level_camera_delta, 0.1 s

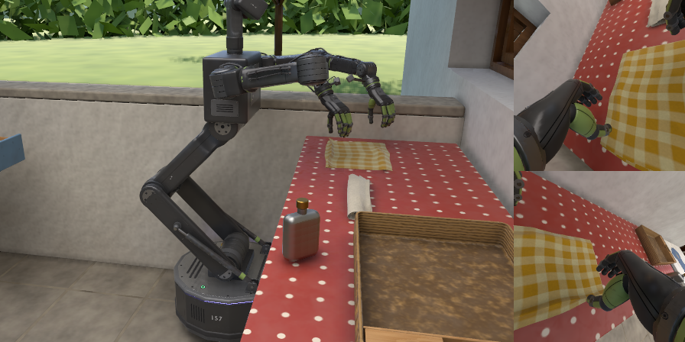R 305 453 1718, 0 100 -3, 68 -2 -73, 54, tips 15 12 124, 21 81 125, 4 81 126, -13 81 121, -27 84 109. L 485 453 1866, -1 100 -2, -51 1 86, 54, tips 15 -12 124, 21 -81 125, 4 -81 125, -12 -81 122, -27 -84 110. Base. Camera 565, 0 33 94, 100 -1 0

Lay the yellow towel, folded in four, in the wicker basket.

R505503524500513499501t500500500i500500500m500500500l500500500 L504504475500518499499t500500500i500500500m501500500r500500500l500500500 B500500500
